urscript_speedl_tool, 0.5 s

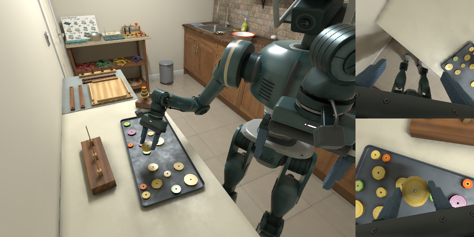R -128 585 642, -28 88 -37, -80 0 61, 53. L 211 286 257, 0 100 0, -80 0 60, 110. Base. Camera 690, 0 57 82, 100 0 0

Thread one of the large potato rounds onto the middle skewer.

speedl(in_tool([0.183, 0.146, 0.007, -0.10, 0.01, 0.16]), a=5) # right
rq_move(137) # right
speedl(in_tool([0.000, 0.000, 0.000, 0.00, 0.00, 0.00]), a=5) # left
rq_move(0) # left
set_base([0.000, 0.000, 0.000])
